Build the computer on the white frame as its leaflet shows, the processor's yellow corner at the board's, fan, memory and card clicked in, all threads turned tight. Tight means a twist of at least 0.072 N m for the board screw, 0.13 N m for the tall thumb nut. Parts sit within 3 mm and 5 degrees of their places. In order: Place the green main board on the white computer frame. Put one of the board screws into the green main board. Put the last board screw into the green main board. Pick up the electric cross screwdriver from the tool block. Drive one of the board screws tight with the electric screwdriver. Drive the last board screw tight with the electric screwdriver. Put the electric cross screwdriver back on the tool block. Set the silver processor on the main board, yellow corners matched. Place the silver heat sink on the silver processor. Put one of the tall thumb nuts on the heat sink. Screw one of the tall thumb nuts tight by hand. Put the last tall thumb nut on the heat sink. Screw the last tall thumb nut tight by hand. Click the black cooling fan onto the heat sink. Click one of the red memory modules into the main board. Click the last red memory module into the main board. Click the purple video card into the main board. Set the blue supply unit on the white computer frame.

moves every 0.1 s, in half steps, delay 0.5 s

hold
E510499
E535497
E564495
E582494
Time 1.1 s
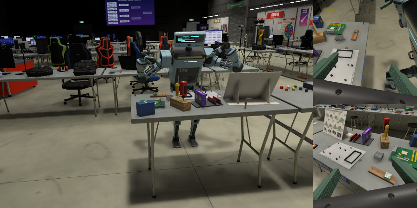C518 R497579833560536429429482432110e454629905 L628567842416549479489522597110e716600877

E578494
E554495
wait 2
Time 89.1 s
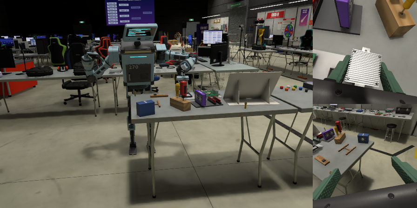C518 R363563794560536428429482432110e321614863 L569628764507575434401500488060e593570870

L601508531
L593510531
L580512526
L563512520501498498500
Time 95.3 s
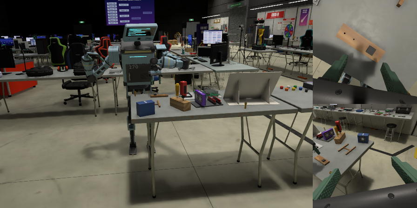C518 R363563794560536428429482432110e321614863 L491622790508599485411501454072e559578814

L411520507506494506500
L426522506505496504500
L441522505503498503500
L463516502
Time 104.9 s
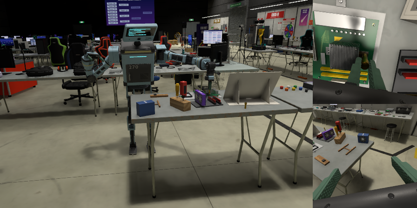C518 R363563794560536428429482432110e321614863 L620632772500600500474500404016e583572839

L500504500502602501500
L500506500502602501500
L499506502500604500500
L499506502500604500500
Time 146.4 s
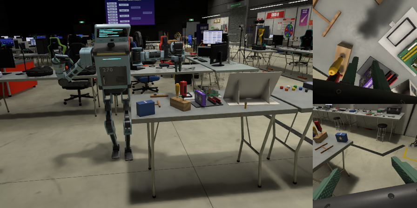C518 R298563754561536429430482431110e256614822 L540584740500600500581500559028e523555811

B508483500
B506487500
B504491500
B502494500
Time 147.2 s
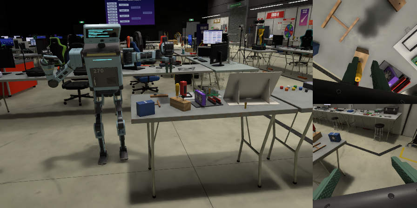C518 R282563744561536429430482431110e240614812 L524584730500600500580500559028e507555801

B520490510
B526487514
B531485516
B536483519
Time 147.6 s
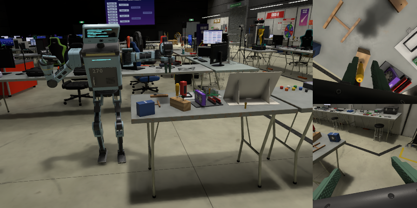C518 R282562742561536429430482431110e239614810 L524584730500600500580500560028e506555800

B540481521
B545478524
B549476526
B553475527
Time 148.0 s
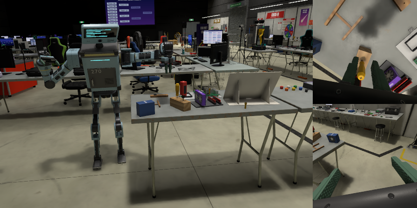C518 R282563727564536432433482428110e236614793 L524584725500600500578500563028e504555794

B556474529
B559473531
B561471532
B563470533
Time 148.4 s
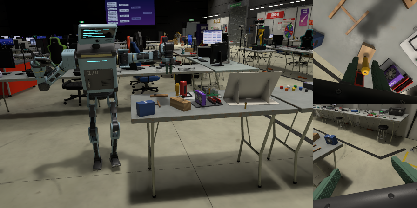C518 R283563705568536436437482424110e233614764 L525584717500600500574500568028e500555784

B565470534
B566470535
B566470534
B565469534
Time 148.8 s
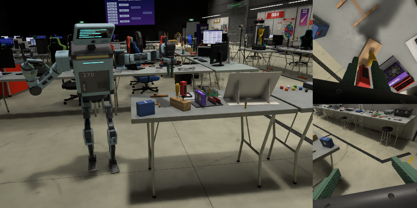C518 R288563667574536443446482418110e233614725 L528584704500600500566500575028e497555770

B564470534
B563471533
B562471532
B560472531
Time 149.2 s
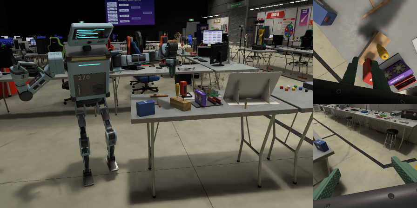C518 R296563634579536450453482413110e237614681 L531584693500600500559500581028e494555753

B557473530
B554475528
B550476526
B545478524
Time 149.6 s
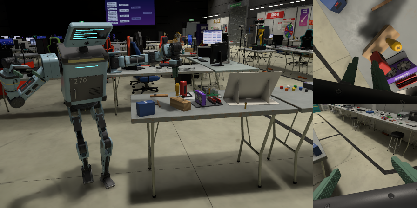C518 R309563598584536458463482409110e244614639 L537584681500600500551500586028e493555737

B541480522
B537483519
B531485517
B526487514
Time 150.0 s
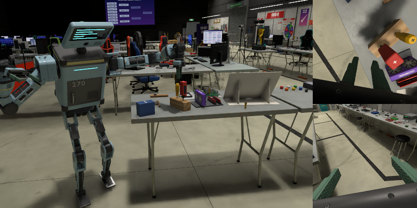C518 R323563568587536466471482406110e255614604 L542584670500600500543500590028e494555724

B520490511
B515493508
B509495505
B504498502
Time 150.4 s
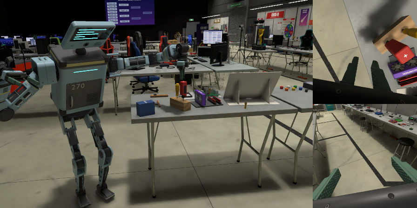C518 R335563547589536472477482404110e263614581 L547584664500600500537500593028e495555714

B504498504
B510496510
B517492519
B525489526
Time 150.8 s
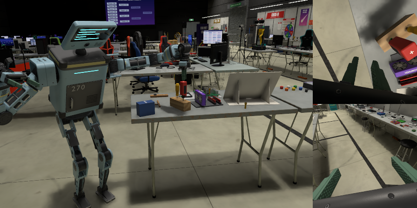C518 R341563538590536475480482404110e268614571 L549584661500600500534500594028e496555710

B532486533
B538483540
B543481546
B548480551
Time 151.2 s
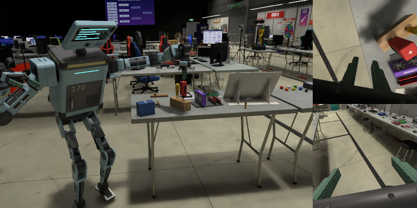C518 R346562534591536477483482403110e272614564 L550584663500600500531500595028e496555711

B553479556
B557477561
B560475564
B562475566
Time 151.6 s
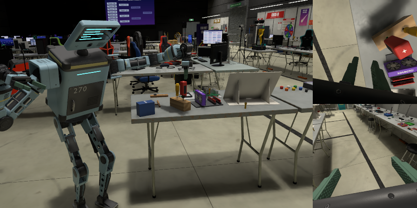C518 R367563516593536488494482402110e290614538 L555584669500600500520500598028e495555710

B564475568
B566474570
B566474570
B564474568
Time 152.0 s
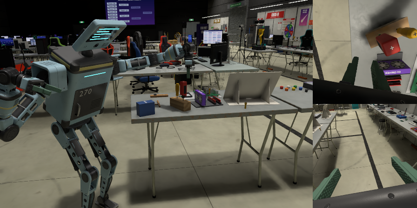C518 R403563495593536505512482402110e323614503 L560584680500600500501500600028e493555709

B563474567
B561475565
B558477561
B554478557
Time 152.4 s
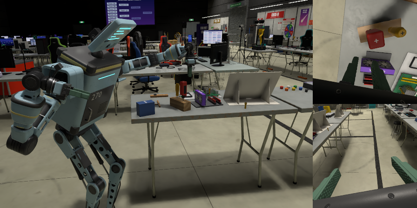C518 R449563480590536525533482407110e369614471 L563584693500600500480500598028e492555708

B549480552
B544482547
B538484541
B531486534
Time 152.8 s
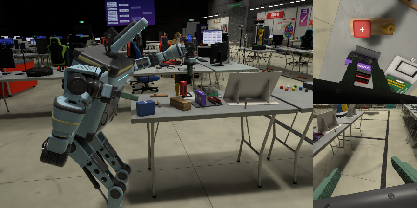C518 R493563474583536542550482415110e417614450 L564584706500600500461500592028e491555707

B525488528
B519491520
B512495512
B505498505
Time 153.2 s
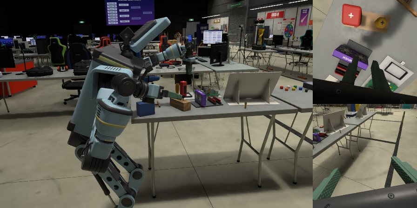C518 R527563476576536554562482424110e455614441 L563584716500600500448500586028e490555706

B504498503
B510496505
B519493509
B528490513
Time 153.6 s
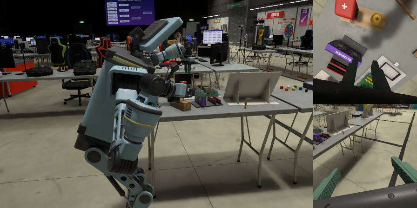C518 R541563478573536558567482428110e472614438 L562584720500600500443500582028e490555705

B536488517
B542486520
B548484523
B554482526
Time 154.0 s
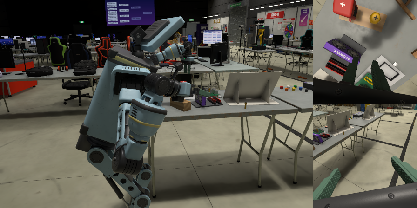C518 R544562479572535559568482429110e478614438 L562584721500600500442501581028e492555705

B558481528
B561480529
B564479530
B566479532
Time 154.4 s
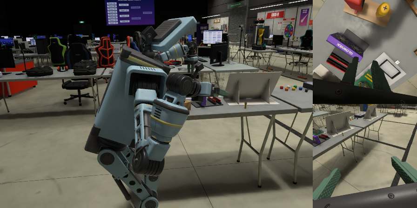C518 R570562481568536564572482433110e504614436 L572584723500600500437500578028e502555703

B566479532
B566479532
B564479530
B561479529
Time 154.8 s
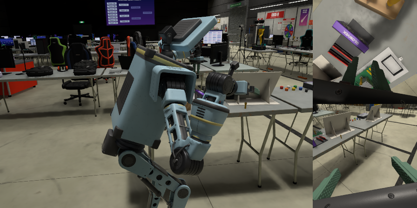C518 R605563487562536570578482440110e543614436 L585584728500600500430500572028e517555702

B558481528
B554483526
B548484523
B542485520
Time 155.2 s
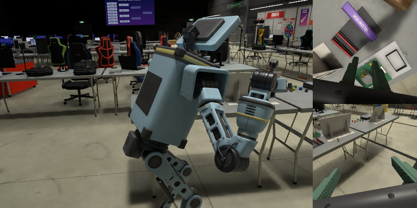C518 R642563497555536575583482448110e585614440 L599584735500600500424500565028e534555702

B536488517
B529490514
B521493510
B513495507
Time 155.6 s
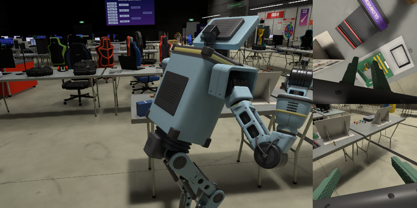C518 R671563507549536580587482454110e619614446 L610584742500600500419500558028e547555704

hold
hold
hold
hold
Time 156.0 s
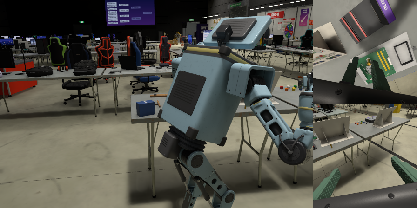C518 R686563514545536582589482458110e638614450 L615584745500600500416500555028e555555705

hold
hold
hold
hold
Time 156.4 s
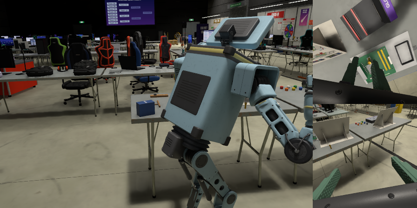C518 R688563514545536582589482459110e639614451 L615584745500600500416500554028e555555705

L489484482500500500503
L477472462
L469476434
L468490412
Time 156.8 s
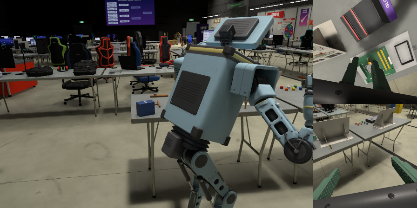C518 R688563515545536582589482459110e639614451 L615584746500600500416500554028e555555705

L481506402
L501516398497498500500
L524524402497492500500
L540530410497482500500
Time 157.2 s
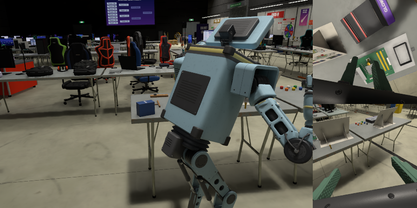C518 R688563515545536582589482459110e640614451 L611580737500600500416500554031e548555705

L553532426497472500500
L555530442497466500500e546500505
L555526455498464499500e547498503
L553524463500464500500e546500502
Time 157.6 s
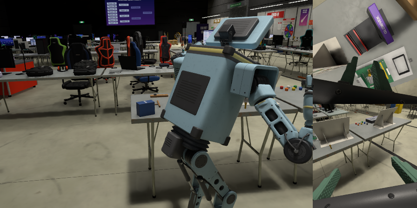C518 R688563515545536582589482459110e640614451 L611583716500600500415500552031e541557704

L552524471500464500500
L551524475498464499500
L548526478498462499500
L547524482501462498500
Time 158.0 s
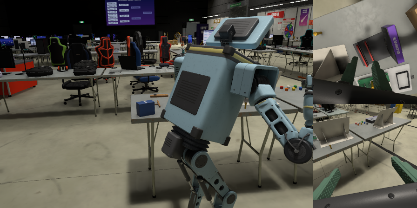C518 R688563515545536582589482459110e640614451 L623589703500600500405500530031e549558705

L546522484500464500500
L546522484500464500500
L546524487500464500500
L544524488501464498500
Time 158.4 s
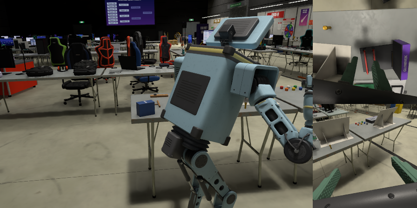C518 R688563515545536582589482459110e640614451 L634594697500600499400500502031e559559705

L542524488501464498500
L542524488498464499500
L542524488498464499500
L540526490500464500500
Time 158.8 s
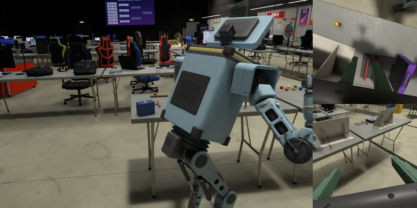C518 R688563515545536582589482459110e640614451 L643599694500600500402500478031e569561704

L539526491500462500500
L538526493501462498500
L538528493501464498500
L535530493500464500500e533506486
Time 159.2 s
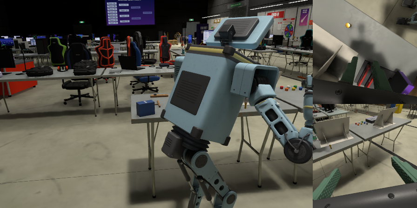C518 R688563515545536582589482459110e640614451 L652604692500600499412500452031e578563702

L532530493500464500500e530508486
L532530493501464498500e527510487
L529536494500464500500
L529536494498464499500
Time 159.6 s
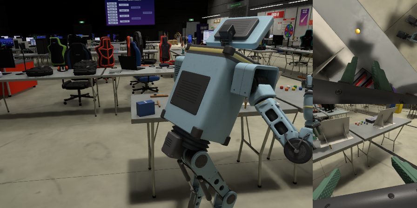C518 R688563515545536582589482459110e640614451 L661610690500600500429500429031e585565699

L526542494500464500500
L521546494500464500500
L515548495501472498500
L508546497501482498500
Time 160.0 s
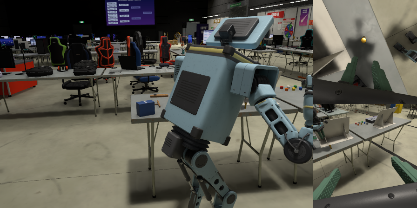C518 R688563515545536582589482459110e639614451 L669618688500600500455500411031e592568696

L504528498500490500500
hold
hold
hold
